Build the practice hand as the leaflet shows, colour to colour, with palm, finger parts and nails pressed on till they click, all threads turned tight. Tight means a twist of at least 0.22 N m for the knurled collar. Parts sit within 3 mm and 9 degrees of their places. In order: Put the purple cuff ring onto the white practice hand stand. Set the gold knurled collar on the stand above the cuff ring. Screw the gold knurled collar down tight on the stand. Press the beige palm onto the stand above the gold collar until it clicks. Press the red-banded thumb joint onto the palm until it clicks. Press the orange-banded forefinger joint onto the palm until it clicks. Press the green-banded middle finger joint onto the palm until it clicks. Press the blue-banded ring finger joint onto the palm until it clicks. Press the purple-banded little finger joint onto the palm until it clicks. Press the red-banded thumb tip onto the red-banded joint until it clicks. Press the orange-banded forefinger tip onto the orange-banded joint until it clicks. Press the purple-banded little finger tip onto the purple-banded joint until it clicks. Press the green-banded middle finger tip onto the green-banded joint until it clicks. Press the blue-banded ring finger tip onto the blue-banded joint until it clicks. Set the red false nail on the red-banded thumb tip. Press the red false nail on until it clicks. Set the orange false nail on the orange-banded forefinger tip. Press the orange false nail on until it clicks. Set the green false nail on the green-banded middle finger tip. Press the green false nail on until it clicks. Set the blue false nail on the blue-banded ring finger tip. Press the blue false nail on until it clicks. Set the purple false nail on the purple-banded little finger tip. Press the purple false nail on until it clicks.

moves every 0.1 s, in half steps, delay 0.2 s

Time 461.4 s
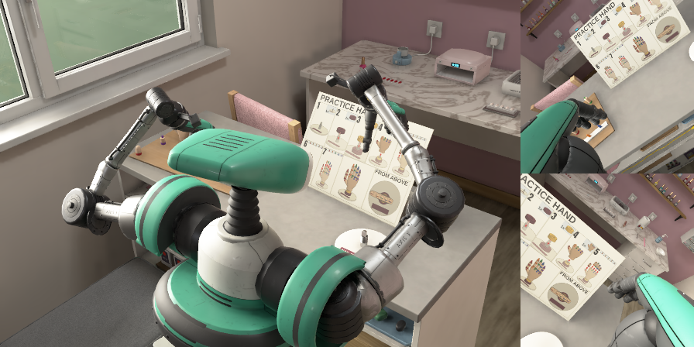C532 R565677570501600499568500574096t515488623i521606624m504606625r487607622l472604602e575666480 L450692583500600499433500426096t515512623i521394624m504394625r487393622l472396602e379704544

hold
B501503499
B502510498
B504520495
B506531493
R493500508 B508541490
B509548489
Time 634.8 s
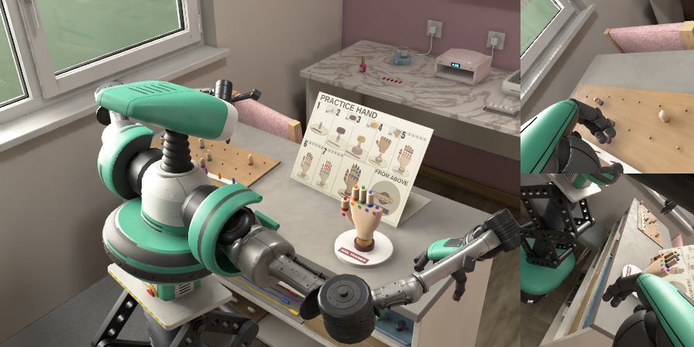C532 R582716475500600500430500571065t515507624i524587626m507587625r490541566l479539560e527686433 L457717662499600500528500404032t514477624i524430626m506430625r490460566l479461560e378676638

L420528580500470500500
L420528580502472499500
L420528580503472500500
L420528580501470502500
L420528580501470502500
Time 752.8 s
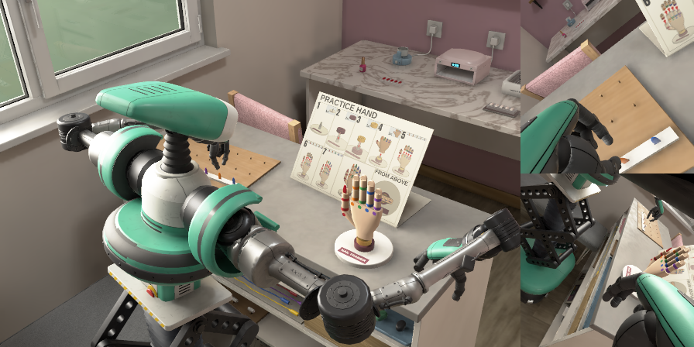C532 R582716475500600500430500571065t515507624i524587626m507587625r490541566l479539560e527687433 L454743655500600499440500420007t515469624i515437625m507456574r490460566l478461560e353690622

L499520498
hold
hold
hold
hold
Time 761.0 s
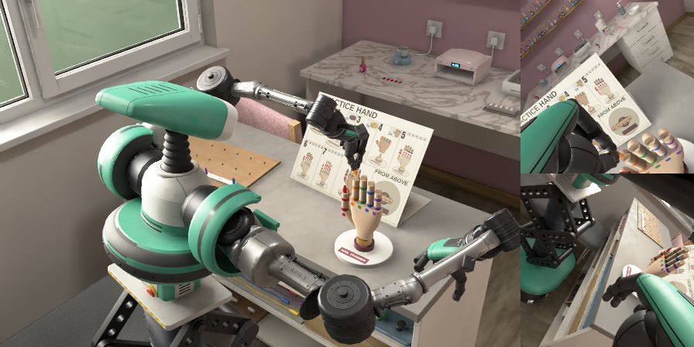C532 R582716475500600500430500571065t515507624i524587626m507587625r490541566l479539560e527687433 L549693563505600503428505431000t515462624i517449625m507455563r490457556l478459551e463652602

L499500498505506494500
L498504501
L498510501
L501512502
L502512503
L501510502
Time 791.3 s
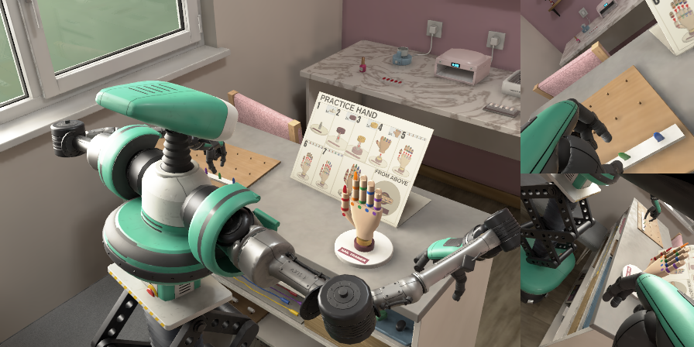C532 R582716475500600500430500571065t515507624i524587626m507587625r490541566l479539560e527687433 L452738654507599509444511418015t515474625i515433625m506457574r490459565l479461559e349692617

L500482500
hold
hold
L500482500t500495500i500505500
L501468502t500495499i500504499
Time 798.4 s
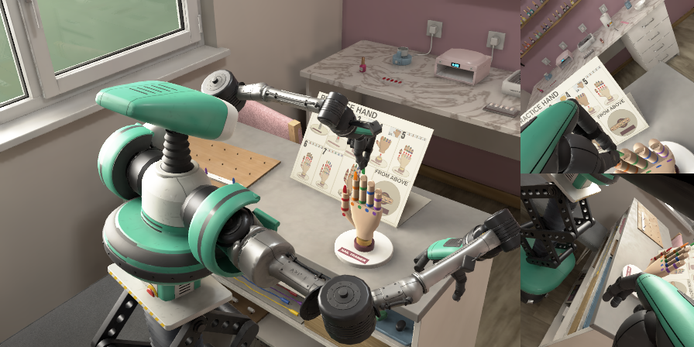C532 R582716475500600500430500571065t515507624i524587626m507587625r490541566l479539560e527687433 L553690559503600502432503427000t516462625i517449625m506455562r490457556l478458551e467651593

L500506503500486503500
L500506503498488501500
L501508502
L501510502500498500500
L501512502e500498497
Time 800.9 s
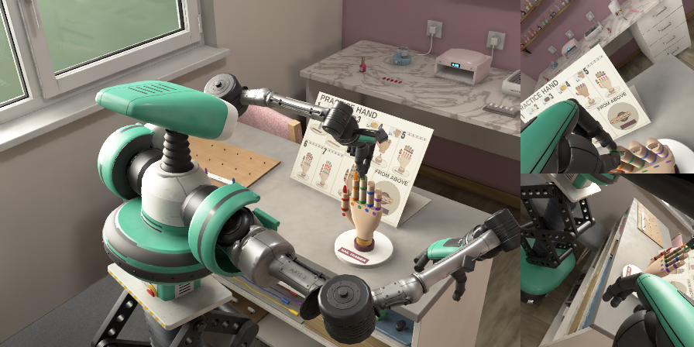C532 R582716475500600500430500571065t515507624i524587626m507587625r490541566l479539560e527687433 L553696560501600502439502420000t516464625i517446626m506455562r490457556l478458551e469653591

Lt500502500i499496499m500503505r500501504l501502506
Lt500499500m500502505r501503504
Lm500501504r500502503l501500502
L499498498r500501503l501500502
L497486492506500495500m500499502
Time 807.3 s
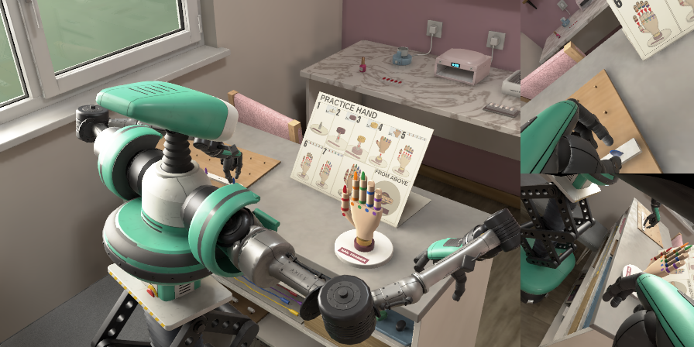C532 R582716475500600500430500571065t515507624i524587626m507587625r490541566l479539560e527687433 L465748646500600500440500420003t515466625i516440626m507456574r490460566l479460559e364687631

Lt500495500i500505500
Lt500495500i500505500
Li500504500
Lt500494498i501505498m500500499r500500499
Lt501490496i502509496m500500497r500500497l500500497
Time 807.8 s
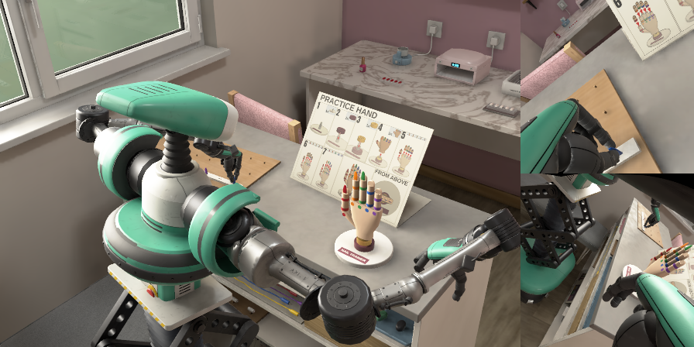C532 R582716475500600500430500571065t515507624i524587626m507587625r490541566l479539560e527687433 L465748646500600500440500420000t515460625i516446626m507456574r490460566l479460559e364687631

L499500498500498500500
Lt501490497i502509497m500500497r500500497
Lm500500497r500500497l501499498
Li501510497m500500497r500500497l501499498
L500498500
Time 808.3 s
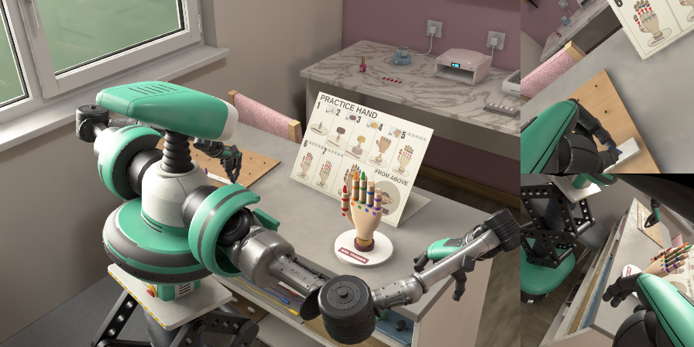C532 R582716475500600500430500571065t515507624i524587626m507587625r490541566l479539560e527687433 L465748646500600500441500419000t515458624i517446626m507456570r490460562l479460556e364687631

L501486502m500500497r500500497l500500498
L503470500
L512452489m500500497r500499497l500500498
L527440476500502500500
L549438455m500500497l500499498e552466534
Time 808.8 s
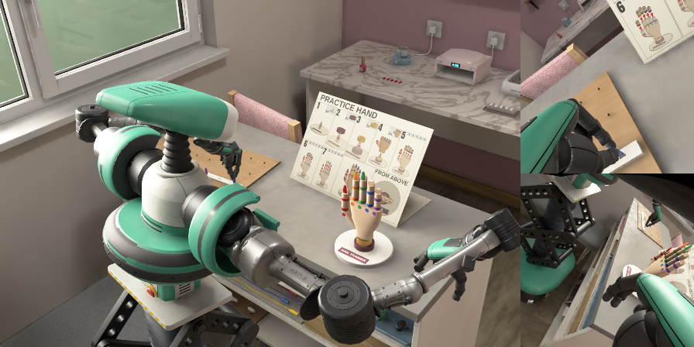C532 R582716475500600500430500571065t515507624i524587626m507587625r490541566l479539560e527687433 L466743645500600500441500419000t515459625i517446626m507456566r490460558l479459553e365686632

L566440440500502500500m500499498r499499499e579452544
L574442432
L573444430500502500500
L574440432500504500500r500498499
L574442432e605442513
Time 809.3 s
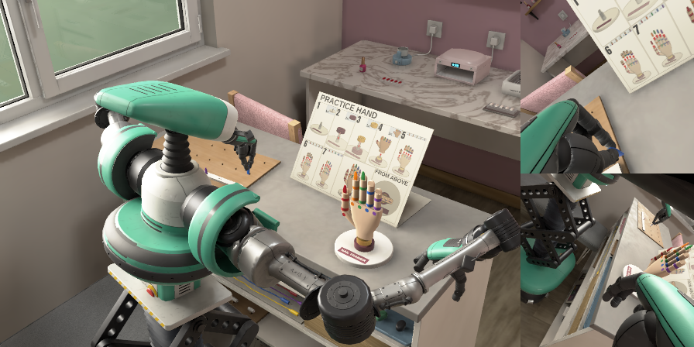C532 R582716475500600500430500571065t515507624i524587626m507587625r490541566l479539560e527687433 L481728630500600501440501420000t515459625i517446626m507455563r490459556l478458551e385675640

L576444431502502499500e607438502
L575444429500502497500
L575446429499504498500
L576446431500504500500
L576448431e600456465
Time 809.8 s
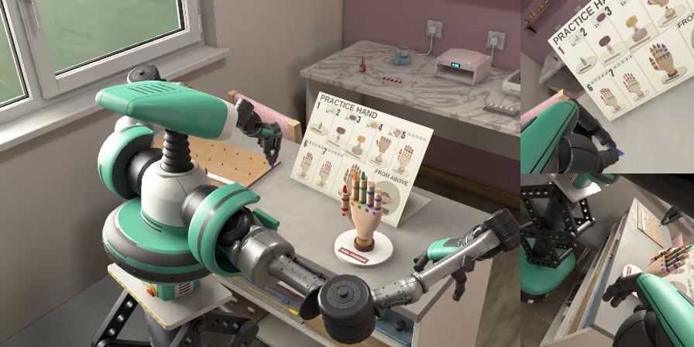C532 R582716475500600500430500571065t515507624i524587626m507587625r490541566l479539560e527687433 L500713611501600501437501422000t515459625i517446626m507455563r490457556l478458551e412661640

L576448428502502499500e593456458
L576450428500504497500e588464451
L576452428500504497500e583468445
L577454429
L578454427500502497500
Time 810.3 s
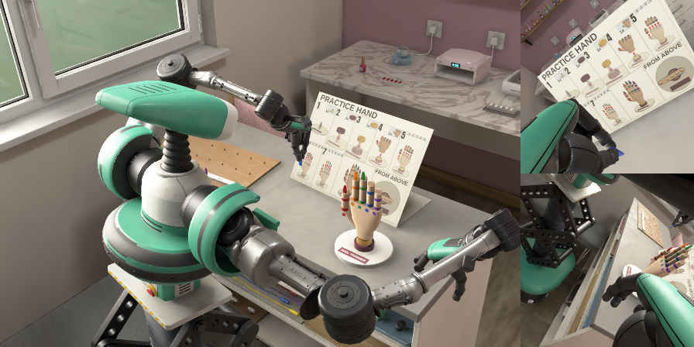C532 R582716475500600500430500571065t515507624i524587626m507587625r490541566l479539560e527687433 L520701592501600501435501424000t515459625i517446626m507455563r490457556l478458551e436651628

L578458427500504497500
L578458427
L578458427502504496500e567484412
L578458427
L578458427
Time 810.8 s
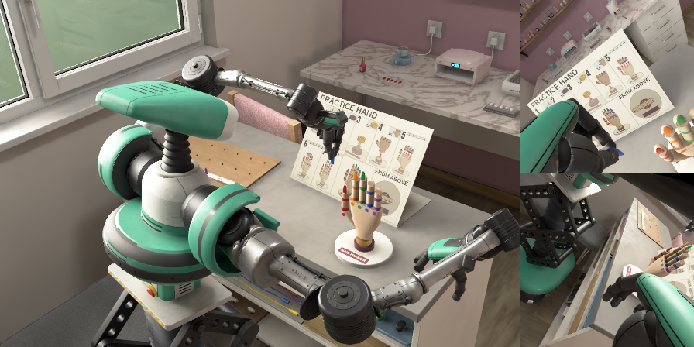C532 R582716475500600500430500571065t515507624i524587626m507587625r490541566l479539560e527687433 L540690572501600502433502425000t515459625i517446626m507455563r490457556l478458551e456647609

L575464429500502497500
L562492443502504496500
L545524460
L524542482
L508540497e506510501
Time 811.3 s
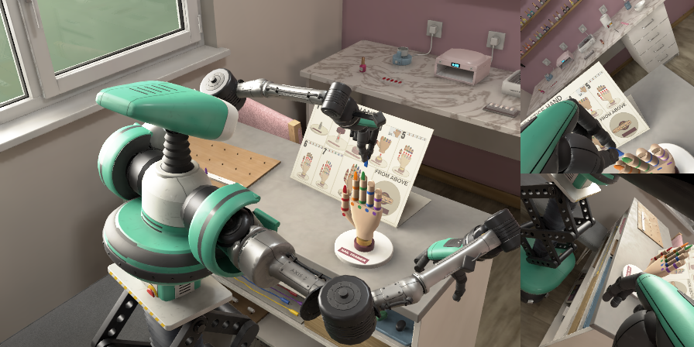C532 R582716475500600500430500571065t515507624i524587626m507587625r490541566l479539560e527687433 L556686555502600502432503427000t515459625i517446626m507455563r490457556l478458551e468650587

L500524503
L498508501500500500500
hold
hold
hold
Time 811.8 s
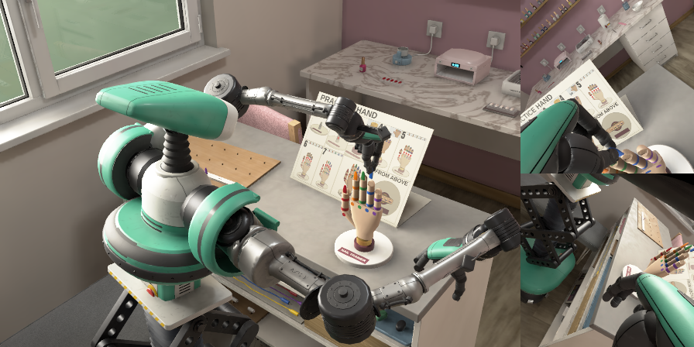C532 R582716475500600500430500571065t515507624i524587626m507587625r490541566l479539560e527687433 L557692555502600502432503427000t515459625i517446626m507455563r490457556l478458551e469651587

hold
L497502500504496495500
L494504499507492490500
L493506497509490489500
L496506498509490491500
L498508497e506514501
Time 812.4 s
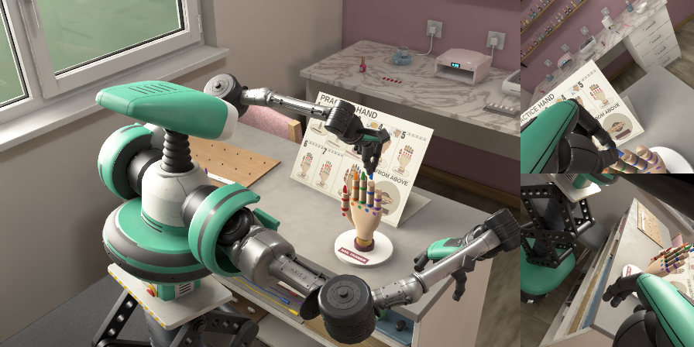C532 R582716475500600500430500571065t515507624i524587626m507587625r490541566l479539560e527687433 L557692555507600506435509425000t515459625i517446626m507455563r490457556l478458551e469651587

L500510500502498499500t502491497e507518507
L500512503
L501512504
L501512502
L500510500
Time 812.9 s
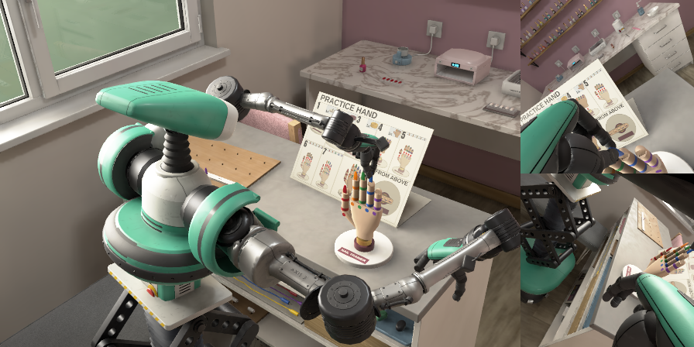C532 R582716475500600500430500571065t515507624i524587626m507587625r490541566l479539560e527686433 L557695555509599509438513423000t516459625i517446626m507455563r490457556l478458551e470653587

L500508500
L500506500
L500506500
hold
L498502501
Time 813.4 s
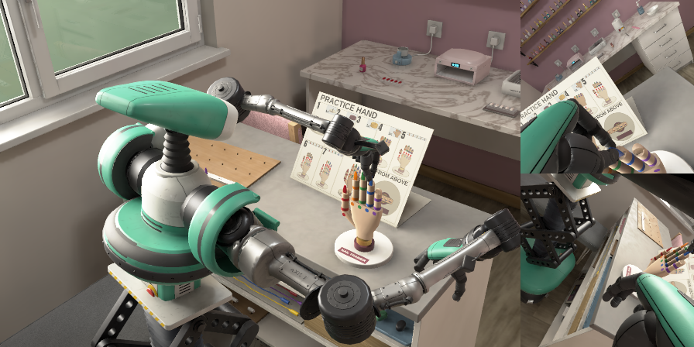C532 R582716475500600500430500571065t515507624i524587626m507587625r490541566l479539560e527686433 L557697555509599509438513423000t516459625i517446626m507455563r490457556l478458551e471654587

hold
hold
hold
Lt501495498i501505498
Lt499500500i500501500
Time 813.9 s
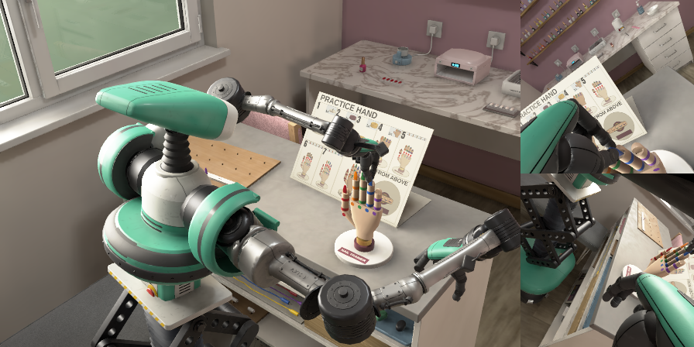C532 R582716475500600500430500571065t515507624i524587626m507587625r490541566l479539560e527686433 L557698555509599509438513423000t516459625i517446626m507455563r490457556l478458551e471654588

Lt500501500i500499500
Lt500501500i500498500
Lt501502500i500498500
Lt500503500i499497500
Lt500508500i499493500m500502503r500501504l500501503
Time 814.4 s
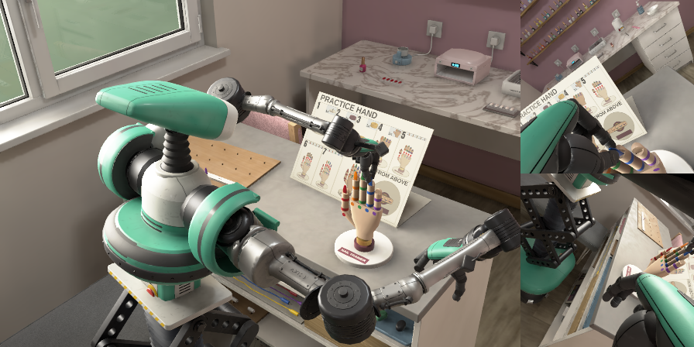C532 R582716475500600500430500571065t515507624i524587626m507587625r490541566l479539560e527686433 L557698555509599509438513423000t515461625i517445626m507455563r490457556l478458551e471654588

Lm500502505
Lm500501507r500502507l501502506
Lm500500506
Lm500500505r500500503l500500503
Lm500500502r500500502l500500502
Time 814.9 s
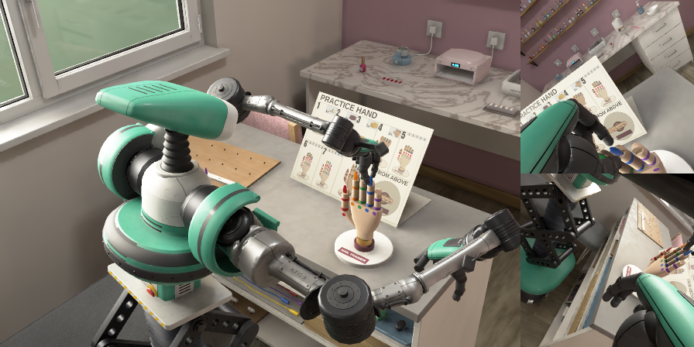C532 R582716475500600500430500571065t515507624i524587626m507587625r490541566l479539560e527686433 L557698555509599509438513423007t515469625i516437626m507457569r490459562l479460556e471654588

Lm499500502r500500502l500500502
hold
L499492496502500499500r500500502
L499482491505500496500m500499501
L495476486506500495500
L491480484509500496500
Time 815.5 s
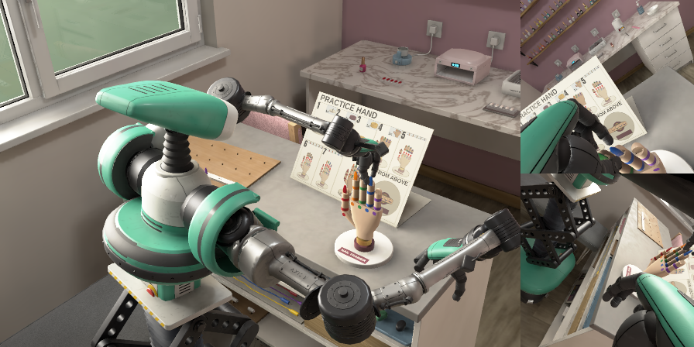C532 R582716475500600500430500571065t515507624i524587626m507587625r490541566l479539560e527686433 L557697555510599510438514423007t515469625i516437626m506457574r490459566l478461559e470653587

L489488485509500496500
L491496487508500497500
L493502493505498496500
hold
L499500498
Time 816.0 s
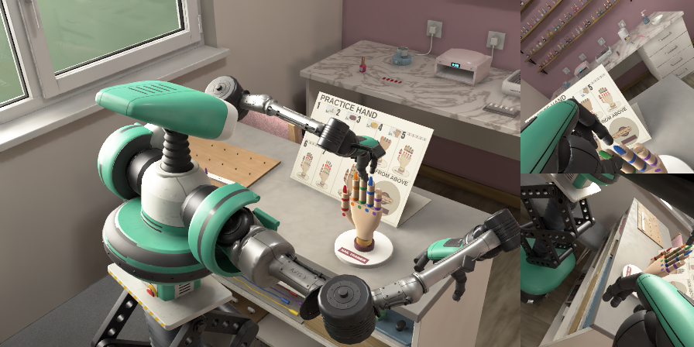C532 R582716475500600500430500571065t515507624i524587626m507587625r490541566l479539560e527686433 L555694551513598517439521424007t515469625i516437626m506456574r490459566l478461559e470651584

L500498500
hold
L498500501
L499504498
L499506498
L500510500
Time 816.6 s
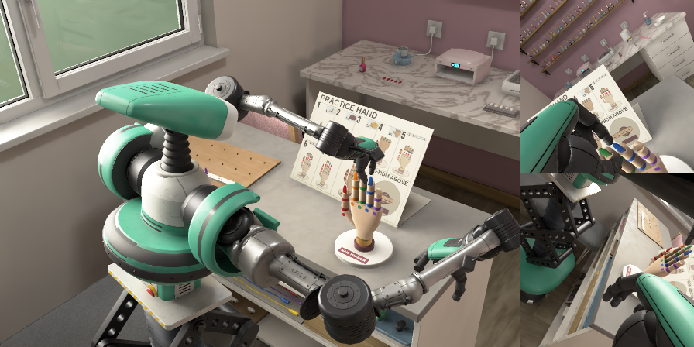C532 R582716475500600500430500571065t515507624i524587626m507587625r490541566l479539560e527686433 L555694551514597517439522424007t515469625i516437626m506456574r490459566l478461559e470652584

L498512501
L498512501
L500512500
L500518500i500500499
L502520499
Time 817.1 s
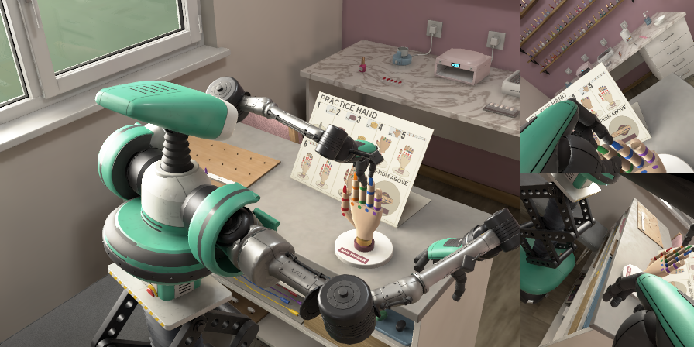C532 R582716475500600500430500571065t515507624i524587626m507587625r490541566l479539560e527686433 L555696551515597517440523424008t515469625i516437626m506456574r490459566l478461559e470652584

L502520499500502503500i499500500
hold
hold
hold
L501520502
L501522502i500501500
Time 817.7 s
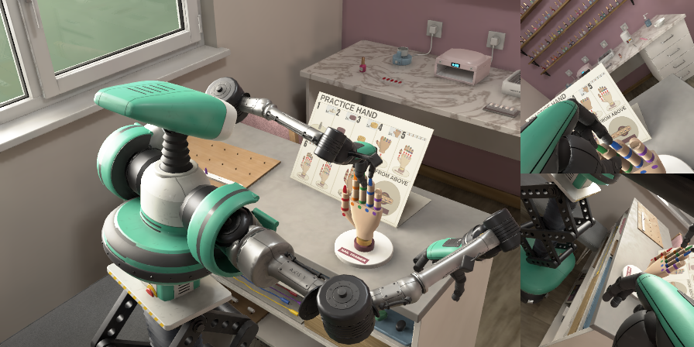C532 R582716475500600500430500571065t515507624i524587626m507587625r490541566l479539560e527686433 L554697551516597518439524424008t515469625i515437625m506456575r490459566l478461559e471653584

hold
hold
hold
L502498499
L498476504
L481468531497498502500
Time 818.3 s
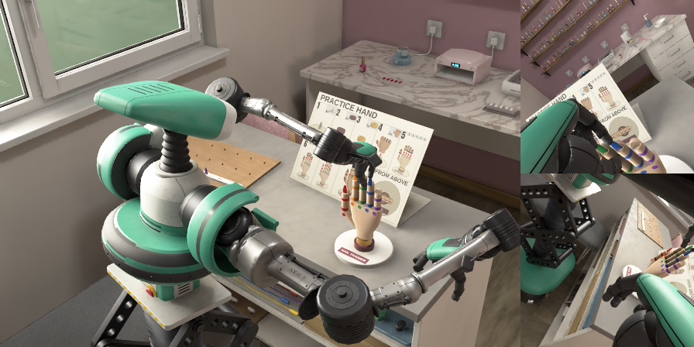C532 R582716475500600500430500571065t515507624i524587626m507587625r490541566l479539560e527687433 L554697551516597518439524424007t515469625i515437625m506456575r490459566l478461559e470653585

L456472559497498502500
L437490577495500504500
L431508586495500504500
L431520589496500505500e443498595
L433522588496498505500e437500587
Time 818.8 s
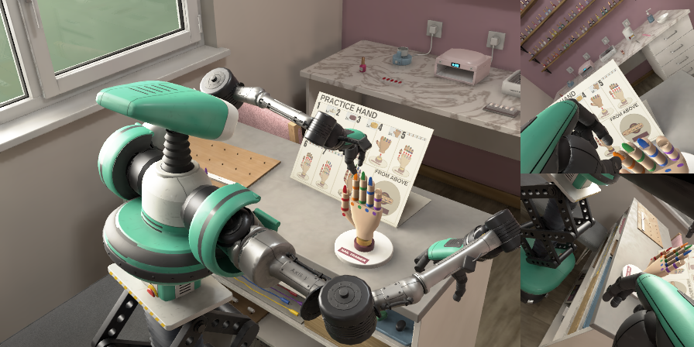C532 R582716475500600500430500571065t515507624i524587626m507587625r490541566l479539560e527686433 L545692564513598516439521424007t515469625i515438625m506456574r490459566l478461559e462650602

L434520587496498505500e432506584
L433518588496498505500e428514581
L430520587496500505500e419512576
L430522587496500505500
L430522585
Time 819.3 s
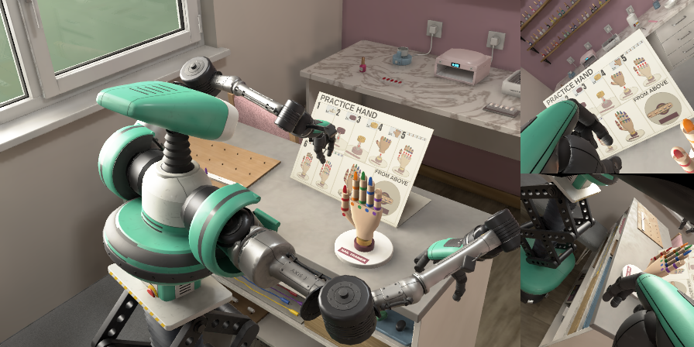C532 R582716475500600500430500571065t515507624i524587626m507587625r490541566l479539560e527687433 L529697587511599513439517423007t515469625i515438625m506456574r490459566l478461559e444652624

L428524581496498505500
L427526580
L425526581495500504500e399532538
L423528578495500504500e393532530
L423528575e390536522
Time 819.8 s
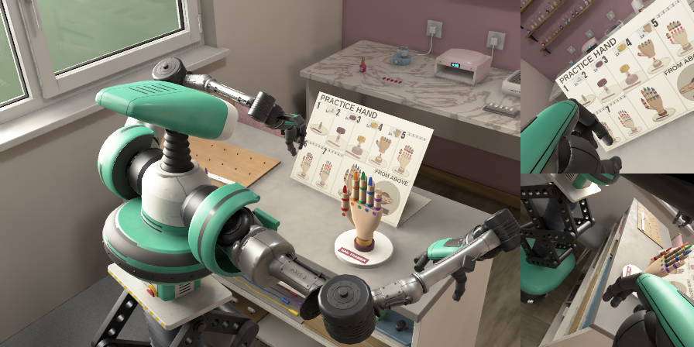C532 R582716475500600500430500571065t515507624i524587626m507587625r490541566l479539560e527687433 L510703609508599510439513422007t515469625i515438625m506456574r490459566l478461559e419659638

L422530573498498504500e392540514
L421530572496498505500
L420532570
L419534568497500502500
L417536567497500502500
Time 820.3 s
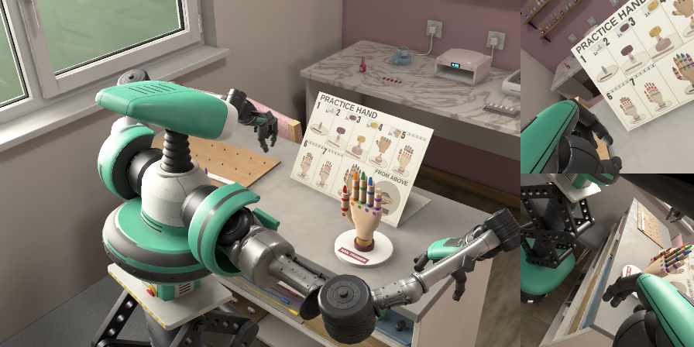C532 R582716475500600500430500571065t515507624i524587626m507587625r490541566l479539560e527687433 L491710628506600507439509421007t515469625i515438625m506456574r490459566l478461559e391670641

L416536565497500502500
L417538562498498504500
L417538562498498504500
L416538561497500502500
L414538562497500502500e427542437
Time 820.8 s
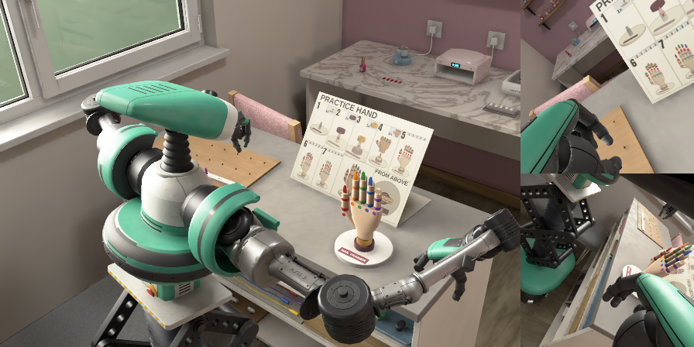C532 R582716475500600500430500571065t515507624i524587626m507587625r490541566l479539560e527687433 L469720646504600505439506421007t515469625i515438625m506456574r490459566l478461559e365684632

L413540560497498502500e438542438
L416538561497498502500
L416538561498500504500
L417540560498500504500
L432540549
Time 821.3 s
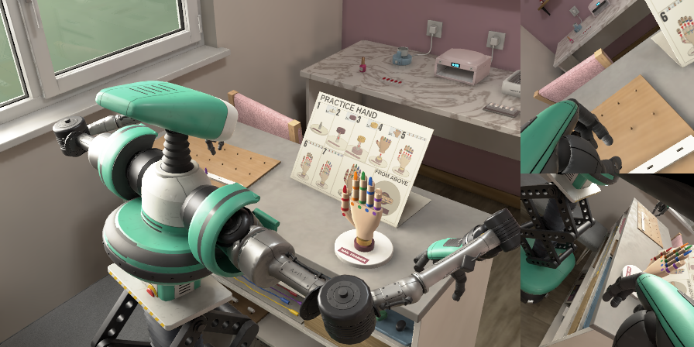C532 R582716475500600500430500571065t515507624i524587626m507587625r490541566l479539560e527687433 L448730662502600501440502420007t515469625i515438625m506456574r490459566l478461559e349693616

L450540536498498501500e483514473
L472538520
L490530507
L499518498
hold
